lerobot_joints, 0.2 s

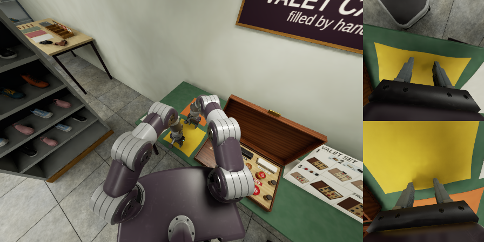R joints -1 65 26 57 0 32 46, 543 -183 829, 1 0 -100, 71 71 1, 49. L joints -34 56 28 80 0 16 -11, 398 -37 829, 1 0 -100, 71 70 0, 49. Torso joints 807. Base. Head -8 55. Camera 15 -11 1672, 57 -8 -82, -14 -99 0
{"right_j1.pos": -0.8, "right_j2.pos": 64.6, "right_j3.pos": 25.9, "right_j4.pos": 56.7, "right_j5.pos": 0.0, "right_j6.pos": 32.1, "right_j7.pos": 46.0, "right_grip.pos": 52, "left_j1.pos": -33.8, "left_j2.pos": 55.8, "left_j3.pos": 27.8, "left_j4.pos": 80.0, "left_j5.pos": -0.3, "left_j6.pos": 15.9, "left_j7.pos": -11.1, "left_grip.pos": 52, "t1.pos": 807.3, "forward.pos": 0.0, "left.pos": 0.0, "turn_left.pos": 0.0, "pan.pos": -8.0, "tilt.pos": 55.0}

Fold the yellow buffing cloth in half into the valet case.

{"right_j1.pos": -0.8, "right_j2.pos": 64.6, "right_j3.pos": 25.8, "right_j4.pos": 56.6, "right_j5.pos": 0.1, "right_j6.pos": 32.3, "right_j7.pos": 45.9, "right_grip.pos": 52, "left_j1.pos": -33.8, "left_j2.pos": 55.6, "left_j3.pos": 27.9, "left_j4.pos": 80.1, "left_j5.pos": -0.3, "left_j6.pos": 15.8, "left_j7.pos": -11.2, "left_grip.pos": 52, "t1.pos": 807.3, "forward.pos": 0.1, "left.pos": 0.1, "turn_left.pos": 0.0, "pan.pos": -8.0, "tilt.pos": 55.0}
